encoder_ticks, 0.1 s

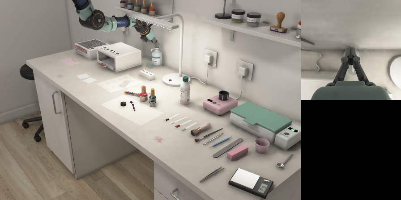R joints -8 23 61 -7 -42 10, 627 70 883, 68 2 -73, 3 -100 0, 0. Torso joints 469. Base. Camera -623 -1391 1511, 56 69 -46, 77 -64 -1
1957,2314,2741,1974,1571,2158,0,469,0,0,2048

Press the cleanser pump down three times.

1957,2312,2727,1974,1578,2159,0,468,0,0,2048
